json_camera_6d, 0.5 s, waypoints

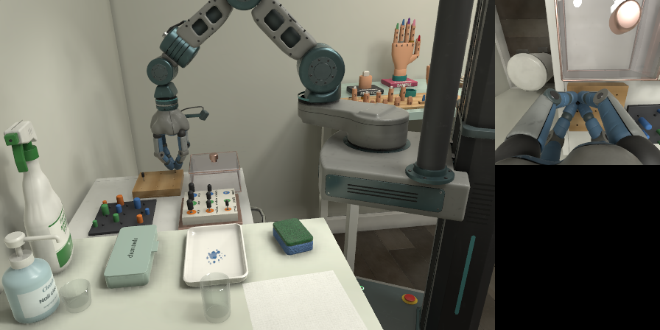R -209 -7 1124, 4 92 39, -65 32 -69, 5, tips 0 -11 158, 12 0 159, 0 13 158, -12 0 159. Base. Camera 485, -4 -92 -40
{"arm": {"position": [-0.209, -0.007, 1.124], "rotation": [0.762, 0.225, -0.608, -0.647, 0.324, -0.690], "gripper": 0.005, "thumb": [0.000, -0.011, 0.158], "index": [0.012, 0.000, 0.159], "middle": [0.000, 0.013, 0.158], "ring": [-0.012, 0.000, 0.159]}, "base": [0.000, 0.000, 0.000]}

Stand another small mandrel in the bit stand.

{"arm": {"position": [-0.178, -0.054, 1.058], "rotation": [0.762, 0.225, -0.608, -0.647, 0.324, -0.690], "gripper": 0.000, "thumb": [0.000, 0.001, 0.151], "index": [-0.010, 0.000, 0.146], "middle": [0.000, -0.008, 0.145], "ring": [0.010, 0.000, 0.146]}, "base": [0.000, 0.000, 0.000]}
